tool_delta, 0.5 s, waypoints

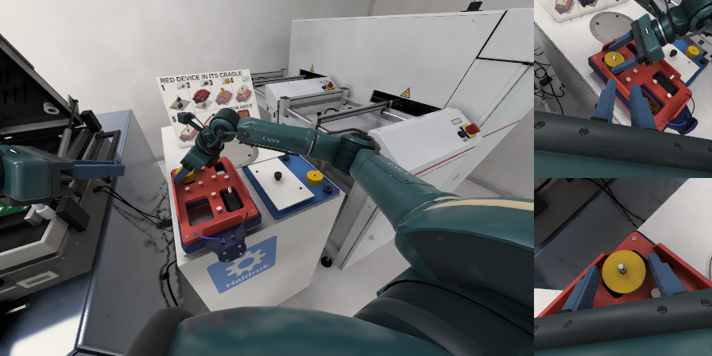R -240 321 415, -70 71 10, 15 0 99, 67. L -288 198 261, 34 55 76, 92 -1 -40, 20. Base. Head -27 40. Camera 426, 0 65 76, 100 0 0

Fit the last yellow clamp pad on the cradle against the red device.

R506505449498500502500 L500500500 B500500500
